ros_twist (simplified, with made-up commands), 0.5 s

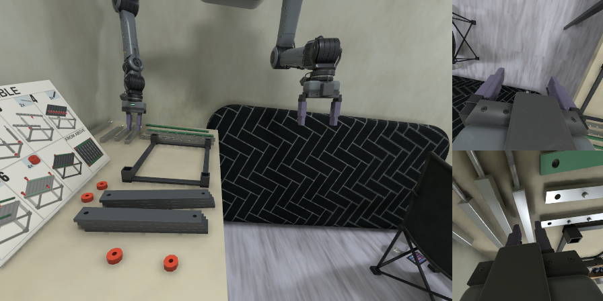R 65 -385 41, 30 2 -95, -6 100 0, 31. L 373 312 237, 20 10 -97, 1 -99 -10, 94. Base. Camera 992 -23 381, -91 8 -40, 4 99 12

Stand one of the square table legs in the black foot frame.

right_twist: {linear: {x: -0.002, y: 0.001, z: -0.046}, angular: {x: 0.00, y: 0.00, z: 0.00}}
right_gripper: {position: 0.031}
left_twist: {linear: {x: 0.000, y: 0.000, z: 0.000}, angular: {x: 0.00, y: 0.00, z: 0.00}}
left_gripper: {position: 0.094}
cmd_vel: {linear: {x: 0.000, y: 0.000}, angular: {z: 0.000}}
